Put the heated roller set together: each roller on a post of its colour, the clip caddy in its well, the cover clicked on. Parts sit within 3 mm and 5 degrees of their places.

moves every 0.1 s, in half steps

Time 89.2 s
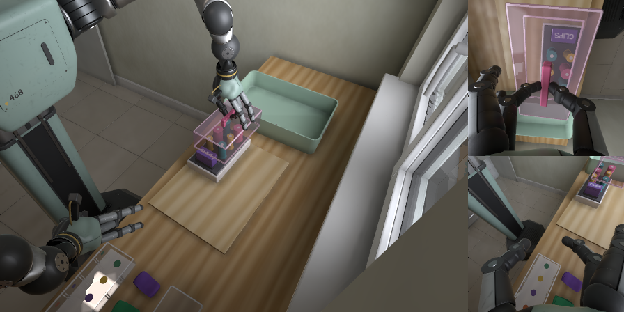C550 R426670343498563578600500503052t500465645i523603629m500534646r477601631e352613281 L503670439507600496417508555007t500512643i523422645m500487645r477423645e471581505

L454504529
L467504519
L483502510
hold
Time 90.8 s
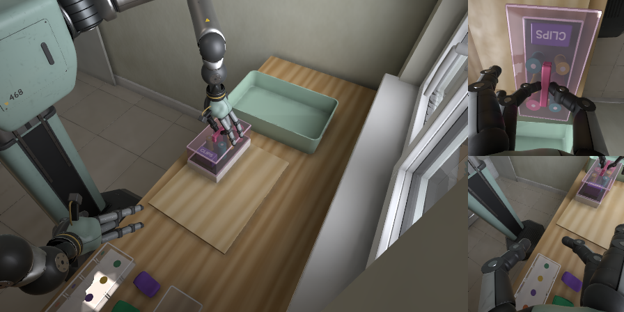C550 R426670343498563578600500503052t500465645i523603629m500534646r477601631e352613282 L498693441507600497417508556007t500512643i523422645m500487645r477423645e472591508

L496514502
L497516499
L497520499
L497524499e506520493
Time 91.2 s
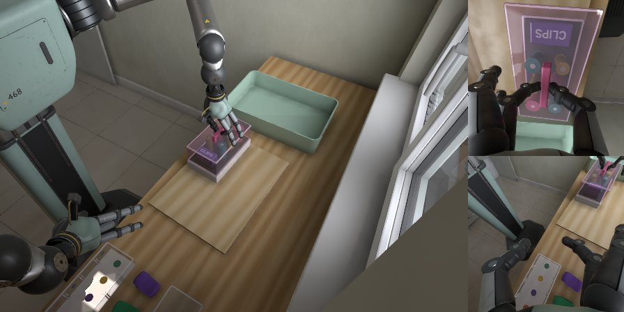C550 R425670343498563578600500503052t500465645i523603629m500534646r477601631e352613282 L498694442508600497417509555006t500511643i523422645m500487645r477423645e472592508

L497526499e506526493
L497528499
L497528499
Lm500542473
hold
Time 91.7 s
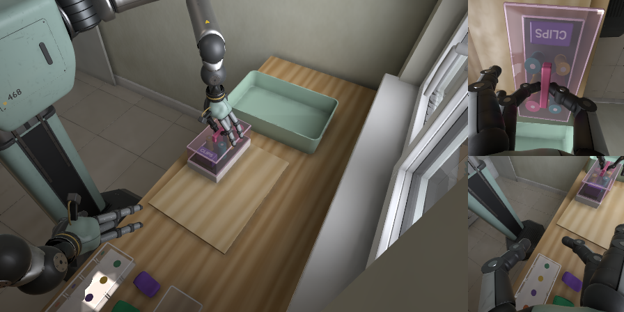C550 R425670343498563578600500503052t500465645i523603629m500534646r477601631e352614282 L498694442508600497417509555006t500512642i523422645m500488644r477423645e472594509

L496518500
L496510500
L497500497
L497492497
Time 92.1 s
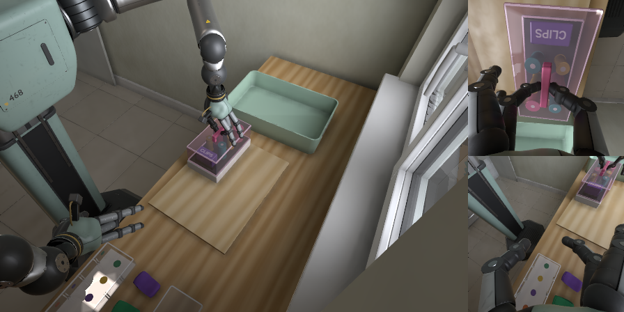C550 R426671343498563578600500503052t500465645i523603629m500534646r477601631e352614282 L498694442507600497417508556007t500512643i523422645m500488645r477423645e472594509

L497492497
hold
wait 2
Lt500477488m500533480
Lt500492497m500513495
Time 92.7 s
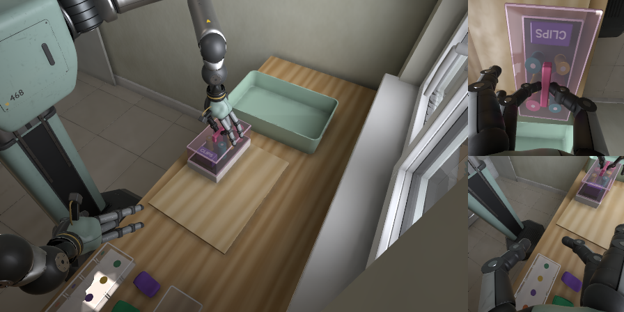C550 R426670343498563578600500503052t500465645i523603629m500534646r477601631e352613281 L498693442507600497417508555007t500513643i523422645m500488645r477423645e472594509

Lt500501500m500501500
L495494498m500499500
L495492498t500500499
L497490499t500500499m500500499
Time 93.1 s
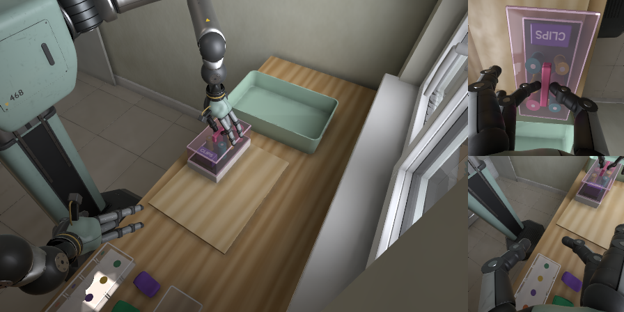C550 R426670343498563578600500503052t500465645i523603629m500534646r477601631e352613281 L497692441507600497417508556012t500515643i523422645m500485646r477423645e472594509

L498484501t500503499m500499499
L498472501t500508501i500492496m500493500r500492496
L497452503t500513501i500486493m500489500r500484491
L497432508t500515502i500486492m500487501r500483491
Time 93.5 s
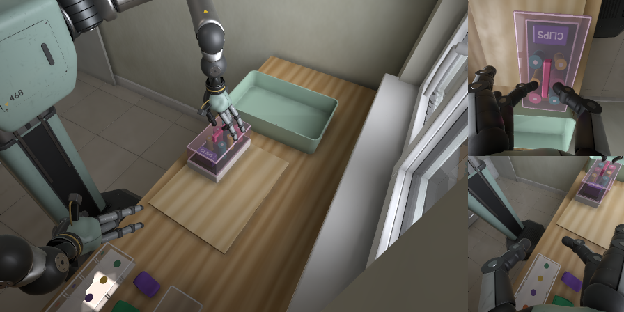C550 R426670343498563578600500503052t500465645i523603629m500534646r477601631e352613281 L497684442507600497417508556027t500523644i523413640m500478646r477412640e471591510

L492422526t500511501i500487491r500484489e479468527
L483424549i500488491r500489492e467462543
L476446570r500493494e459486560
L475472577e457510565
